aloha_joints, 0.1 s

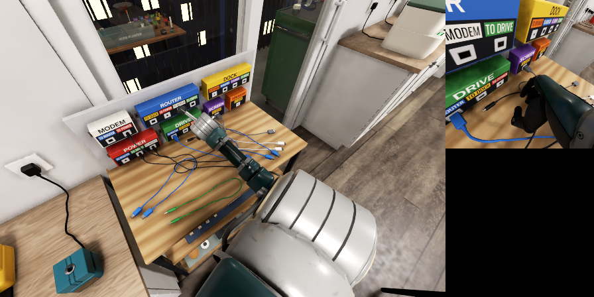R joints 4 29 10 103 -2 -82 84, 510 -443 76, 38 8 -92, 15 -99 -2, 12, tips 17 28 106, 17 66 108, 7 43 74, -10 40 66, -21 39 59. Torso joints 757. Base. Head -52 52. Camera 99 -64 672, 38 -48 -79, -78 -62 0
[0.065, 0.500, 0.169, 1.795, -0.043, -1.429, 1.464, 0.12, 0.017, 0.028, 0.106, 0.017, 0.066, 0.108, 0.007, 0.043, 0.074, -0.010, 0.040, 0.066, -0.021, 0.039, 0.059, 0.757, 0.000, 0.000, 0.000, -0.901, 0.900]

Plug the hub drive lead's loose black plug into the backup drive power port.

[0.128, 0.532, 0.152, 1.611, 0.010, -1.278, 1.394, 0.12, 0.017, 0.028, 0.106, 0.017, 0.066, 0.108, 0.007, 0.043, 0.074, -0.010, 0.041, 0.065, -0.021, 0.039, 0.059, 0.757, 0.000, 0.000, 0.000, -0.900, 0.900]
